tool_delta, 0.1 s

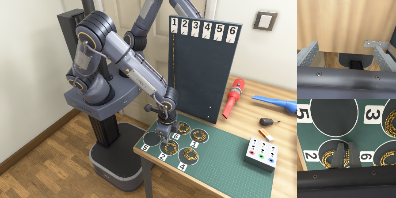R 44 646 500, 0 100 0, 45 0 89, 9. L 217 539 816, 0 100 0, -54 0 -84, 110. Base. Camera 1521, -3 64 77, 100 5 0

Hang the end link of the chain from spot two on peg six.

R495500501500500500501 L500500500500500500500 B500500500
